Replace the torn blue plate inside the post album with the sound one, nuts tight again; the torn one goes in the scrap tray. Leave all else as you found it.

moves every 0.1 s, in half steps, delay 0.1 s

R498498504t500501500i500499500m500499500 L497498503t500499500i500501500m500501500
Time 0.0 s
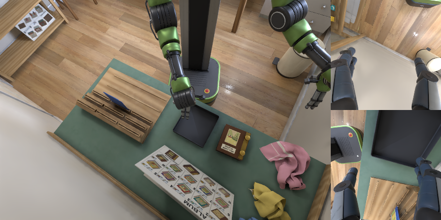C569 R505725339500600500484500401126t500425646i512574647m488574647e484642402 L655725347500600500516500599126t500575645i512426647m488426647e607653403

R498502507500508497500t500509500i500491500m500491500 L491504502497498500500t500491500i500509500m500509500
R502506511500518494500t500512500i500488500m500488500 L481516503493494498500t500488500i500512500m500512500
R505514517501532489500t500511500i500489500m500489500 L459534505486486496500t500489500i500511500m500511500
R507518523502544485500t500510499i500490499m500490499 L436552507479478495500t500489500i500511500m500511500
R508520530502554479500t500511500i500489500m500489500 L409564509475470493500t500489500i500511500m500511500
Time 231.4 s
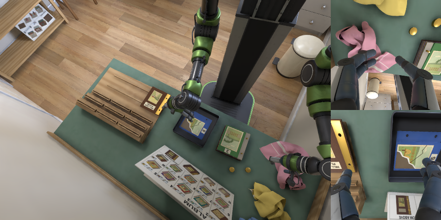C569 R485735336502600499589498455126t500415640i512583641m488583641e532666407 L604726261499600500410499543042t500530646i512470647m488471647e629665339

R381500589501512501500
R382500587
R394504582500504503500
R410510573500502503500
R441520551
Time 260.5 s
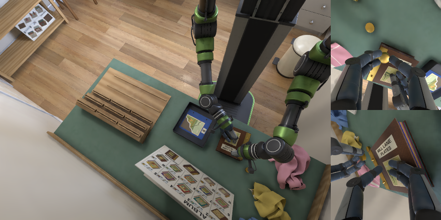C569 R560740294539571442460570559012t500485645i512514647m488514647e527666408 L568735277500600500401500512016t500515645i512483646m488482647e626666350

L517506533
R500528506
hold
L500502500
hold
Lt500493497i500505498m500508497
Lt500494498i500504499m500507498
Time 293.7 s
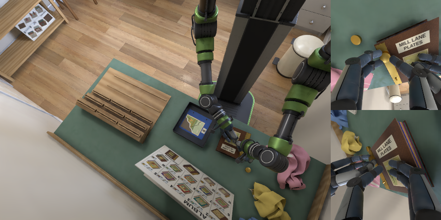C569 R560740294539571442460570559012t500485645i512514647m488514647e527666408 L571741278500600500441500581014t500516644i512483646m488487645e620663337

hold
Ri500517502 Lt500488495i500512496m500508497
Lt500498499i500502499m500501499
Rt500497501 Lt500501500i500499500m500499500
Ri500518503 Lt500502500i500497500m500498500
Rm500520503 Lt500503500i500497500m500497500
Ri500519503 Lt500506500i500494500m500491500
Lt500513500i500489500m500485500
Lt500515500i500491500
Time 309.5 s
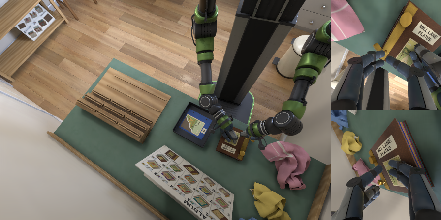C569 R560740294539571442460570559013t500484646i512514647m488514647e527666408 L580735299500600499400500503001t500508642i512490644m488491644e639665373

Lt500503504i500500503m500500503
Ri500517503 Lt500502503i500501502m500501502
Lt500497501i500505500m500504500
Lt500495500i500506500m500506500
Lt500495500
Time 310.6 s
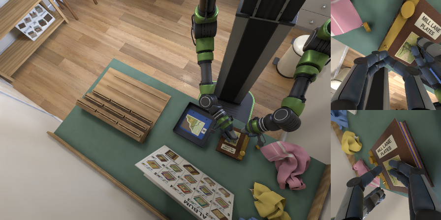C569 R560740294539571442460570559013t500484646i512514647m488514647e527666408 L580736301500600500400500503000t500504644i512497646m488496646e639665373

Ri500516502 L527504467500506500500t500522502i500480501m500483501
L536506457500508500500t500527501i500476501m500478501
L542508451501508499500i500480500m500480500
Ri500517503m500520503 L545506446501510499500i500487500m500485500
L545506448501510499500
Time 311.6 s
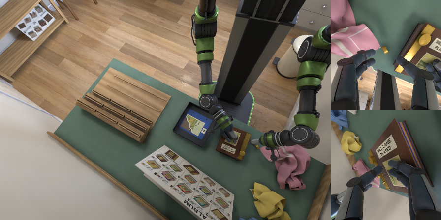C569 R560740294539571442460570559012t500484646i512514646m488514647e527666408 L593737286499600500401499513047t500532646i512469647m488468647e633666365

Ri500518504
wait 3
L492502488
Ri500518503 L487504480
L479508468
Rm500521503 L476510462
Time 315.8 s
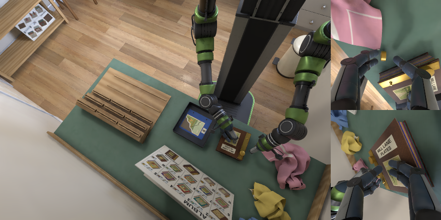C569 R560740294539571442460570559013t500484646i512514647m488514647e527666408 L591748285500600500413500451032t500525645i512476646m488475647e635666370

L490502492
L489500494
L488500492
L490500492
L490500492
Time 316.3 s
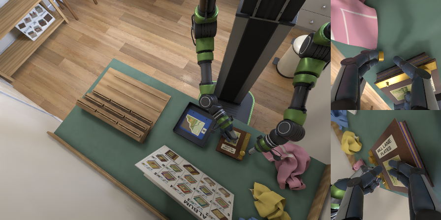C569 R560740294539571442460570559013t500484646i512514647m488514647e527666408 L589748284500600500413500451032t500525645i512476646m488475647e635666368

L490500492
hold
hold
hold
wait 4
L500500500500488500500t500499500i500501500m500502499
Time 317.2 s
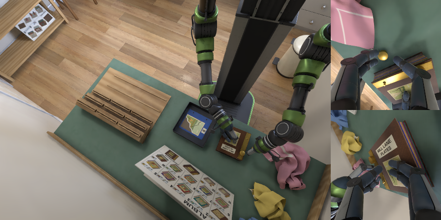C569 R560740294539571442460570559013t500484646i512514647m488514647e527666408 L588748283500600500413500451032t500525645i512476646m488475647e634666367

L503500500500476500500t500495499i500503499m500505499
L503502503500466500500t500499500i500501500m500502500
L504502502500460500500t500496499i500503499m500504499
L504504502500460500500t500500501i500500501m500501500
L503504500500464500500t500501501m500499500
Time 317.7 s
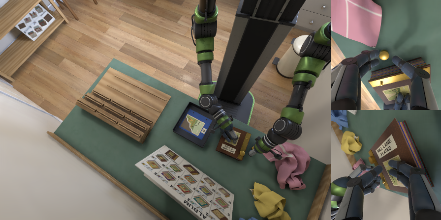C569 R560740294539571442460570559013t500484646i512514647m488514647e527666408 L589748283500600500426500433025t500521645i512479646m488479646e636666369

Rm500519503 L500508500500476500500
L500512500
L500516500
L500516500
L500512497
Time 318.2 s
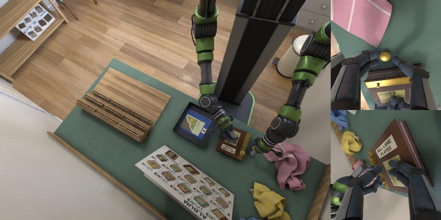C569 R560740294539571442460570559013t500484646i512514647m488514647e527666408 L589750284500600500433500426028t500523646i512478647m488478646e636666370

hold
hold
hold
Lt500495500i500505500m500503501
Lm500504501
Lt500495500i500506500m500505500
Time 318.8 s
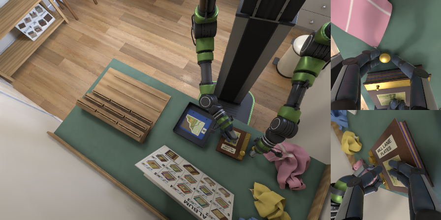C569 R560740294539571442460570559013t500484646i512514647m488514647e527666408 L589751284500600500433500426021t500519646i512481647m488480647e636666369

Lt500495500i500506500m500506500
Rm500519504 Lt500495500i500503500m500506500
Lt500499499i500502499m500501499
Lt500494498i500506498m500505498
Lt500489495i500510496m500508496
Lt500485494i500512496m500511496
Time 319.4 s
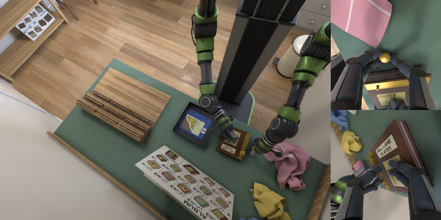C569 R560740294539571442460570559013t500484646i512514647m488514647e527666408 L589751284500600500433500426017t500518646i512484647m488483647e636666369

hold
Li500512496
Rm500518503
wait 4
L499500499
L499494499
L499486499
L500480500
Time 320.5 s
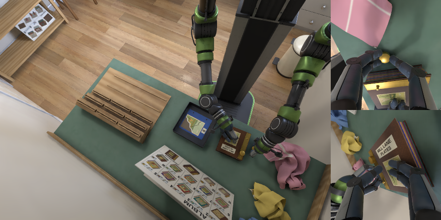C569 R560740294539571442460570559013t500484646i512514647m488514647e527666408 L589750284500600500433500426015t500516645i512484647m488484646e636666369

L499478499
L500484497
L500492497
hold
hold
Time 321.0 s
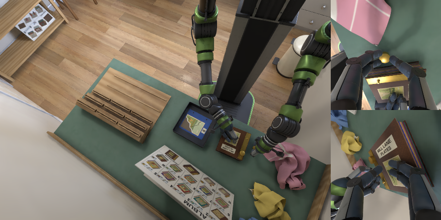C569 R560740294539571442460570559013t500484646i512514647m488514647e527666408 L589747284500600500433500426015t500516645i512484647m488484646e637666370

Rm500518502 L500486500
L499470501
L493454507500512500500
L488446516500528500500
L479446527500546500500
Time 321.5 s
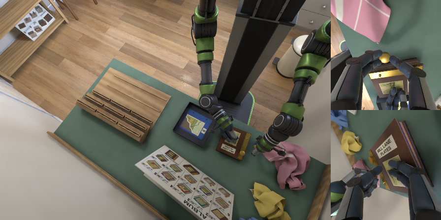C569 R560740294539571442460570559012t500484646i512514647m488513646e527666408 L588740285500600500429500430015t500516645i512484647m488484646e638665372

L473454535501560499500
Rm500519504 L468468539501568499500
Rm500520504 L468480539501572501500
L468486537501572501500
L471488534501570501500
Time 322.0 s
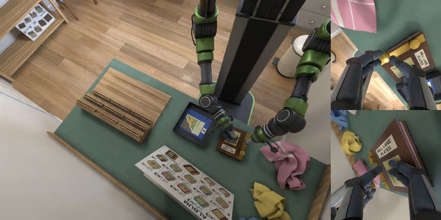C569 R560740294539571442460570559012t500484646i512514647m488514646e527666408 L582733294500600500403500474015t500516645i512484647m488484646e639665374

L476490527501562501500
L483494520501552501500
Ri500518504 L489498512501534501500
hold
L497500500
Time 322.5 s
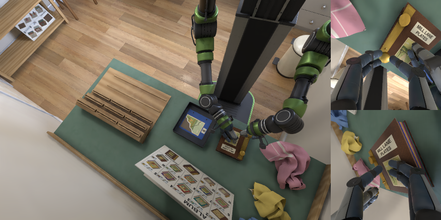C569 R560740294539571442460570559013t500484646i512514647m488514647e527666408 L579732298500600500400500503015t500516645i512484647m488484646e638665372

hold
Ri500517503
Rm500520504
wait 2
L500512494
L502522490501500499500
L502528490
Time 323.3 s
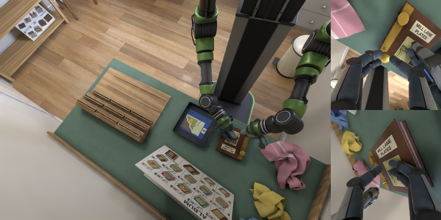C569 R560740294539571442460570559013t500484646i512514647m488514647e527666408 L579733297500600500400500503015t500516645i512484647m488484646e638665371

L502528490
L500528494
Rm500519503 L499524496
Ri500516502
hold
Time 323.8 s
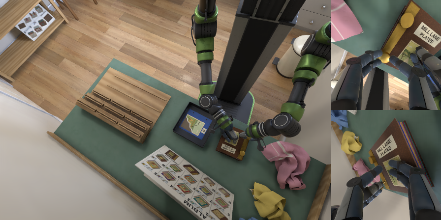C569 R560740294539571442460570559013t500484646i512514647m488514647e527666408 L579738296500600501400500503015t500516645i512484647m488484646e637666369

hold
L500502497
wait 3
L499502499
Ri500518504 L499506499
L499508499
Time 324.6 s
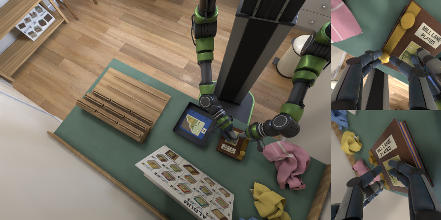C569 R560740294539571442460570559012t500484646i512514646m488514647e527666408 L579739296500600500400500503015t500516645i512484647m488484646e637666369

L499508499
hold
hold
hold
Ri500517503m500519503
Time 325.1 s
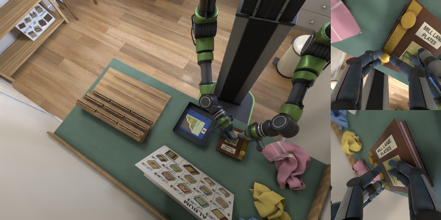C569 R560740294539571442460570559013t500484646i512514647m488514647e527666408 L579740296500600500400500503015t500516645i512484647m488484646e637666369

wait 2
L499502499500514500500
L500502500500530500500
L500502500500542500500t500487495i500513495
L500502500500548500500
L500502500500548500500
L500502500501548499500
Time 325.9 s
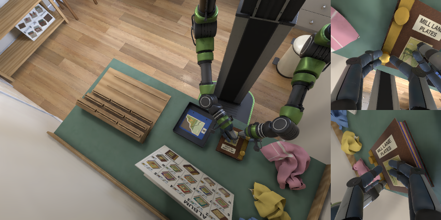C569 R560740294539571442460570559013t500484646i512514647m488514647e527666408 L579740296500600500403500526015t500516645i512484647m488484646e635666366

L500502500501548499500
L500502500503548500500
L500502500503550500500
L500502500503548500500
L500502500500548500500
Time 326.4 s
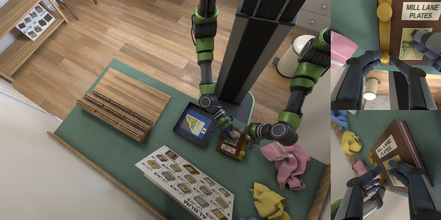C569 R560740294539571442460570559013t500484646i512514647m488514647e527666408 L579740296500600500418500557015t500516645i512484647m488484646e632666360

L500502500500546500500
L500502500500534500500
hold
hold
hold
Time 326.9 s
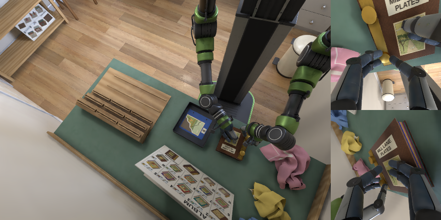C569 R560740294539571442460570559013t500484646i512514647m488514647e527666408 L579740297500600500435500576015t500516645i512484647m488484646e630666357

hold
Lt500491496i500510496m500508497
Lt500497499i500503499m500503499
Lt500501500i500499500m500499500
Lt500502500i500498500m500498500
Lt500503500i500497500m500497500
L500502497t500504500i500496500m500496500
Lt500511501i500488500m500488500
Lm500491500
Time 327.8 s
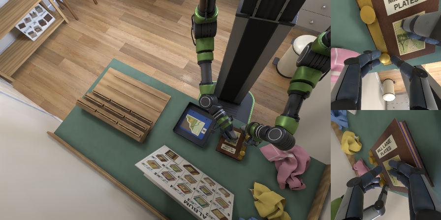C569 R560740294539571442460570559013t500484646i512514647m488514647e527666408 L579740297500600500435500576024t500521645i512479647m488479647e630666357

Lt500508500i500493500
hold
hold
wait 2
L499500499500496500500
L500500497500490500500
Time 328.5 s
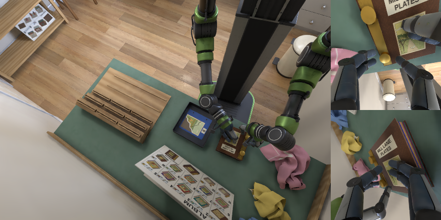C569 R560740294539571442460570559013t500484646i512514647m488514647e527666408 L579740296500600500435500576042t500530645i512471647m488471647e630666357

L501502499500478500500
Ri500516503 L501502499500468500500
L500502497500458500500
L500500497500454500500
L502502496500456500500
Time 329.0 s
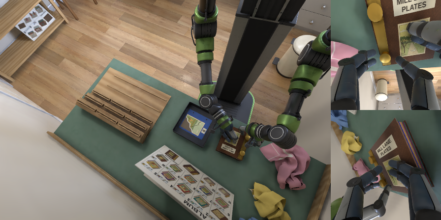C569 R560740294539571442460570559013t500484646i512514647m488514647e527666408 L579740296500600500421500562042t500530645i512471647m488471647e632666360

L503502497500460500500
L516502499500474500500
Ri500516502 L530502503500486500500
L539502508
L542502508
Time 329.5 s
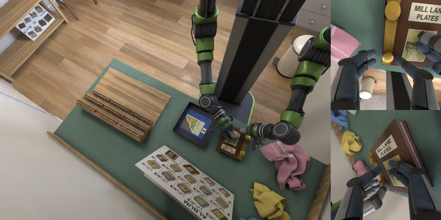C569 R560740294539571442460570559012t500484646i512514646m488514647e527666408 L583741297501600500410500544042t500530645i512471647m488471647e634666365

Ri500517503 L543502499
L542502489
Ri500518504 L533500473t500497500
L525500462t500496500
L508500452
